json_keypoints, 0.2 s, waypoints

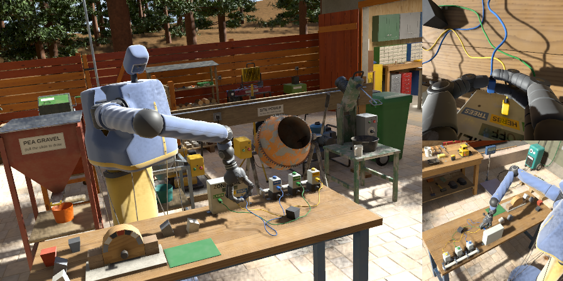R 709 63 86, 19 14 -97, -49 -84 -22, 7, tips 0 -18 159, 15 9 160, -15 14 160. Base. Camera 1750 -1280 852, -65 72 -25, 75 65 -9
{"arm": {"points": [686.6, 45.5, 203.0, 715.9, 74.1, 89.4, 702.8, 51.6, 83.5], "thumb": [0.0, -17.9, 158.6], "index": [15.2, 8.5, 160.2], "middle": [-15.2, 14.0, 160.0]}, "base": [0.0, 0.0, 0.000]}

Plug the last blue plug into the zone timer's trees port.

{"arm": {"points": [712.6, 90.2, 193.6, 711.7, 103.8, 74.0, 701.4, 86.7, 73.8], "thumb": [0.0, 3.0, 145.3], "index": [15.2, -8.3, 150.0], "middle": [-15.2, -4.0, 150.6]}}
